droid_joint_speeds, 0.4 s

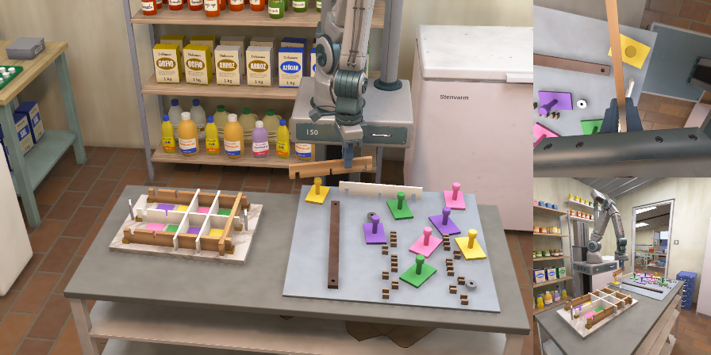R joints -31 18 -25 143 23 22 59, 362 42 122, 0 1 -100, -96 -28 0, 10. Torso joints 422. Base. Camera 1835 69 1009, -83 -14 -54, -14 99 -3

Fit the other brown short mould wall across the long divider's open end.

[0.99, 0.10, 0.15, -0.27, -0.17, 0.15, -1.39, 1.00, 0.000, 0.000, 0.000, 0.000]
